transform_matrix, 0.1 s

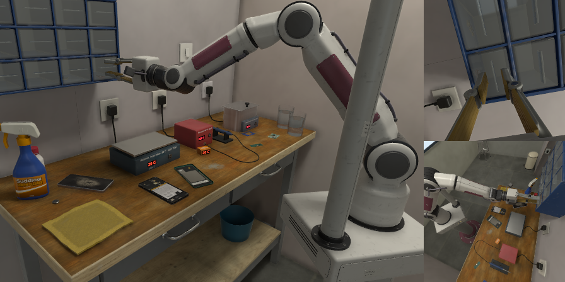R 472 694 1191, 69 73 0, 0 0 100, 26. Camera -583 601 1354, 90 -22 -37, -21 -98 5
matrix: -0.726 0.002 0.688 0.472 0.688 0.002 0.726 0.694 0.001 1.000 -0.003 1.191; gripper: 0.026

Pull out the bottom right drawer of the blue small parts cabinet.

matrix: -0.726 0.002 0.688 0.472 0.688 0.001 0.726 0.694 0.001 1.000 -0.002 1.192; gripper: 0.001
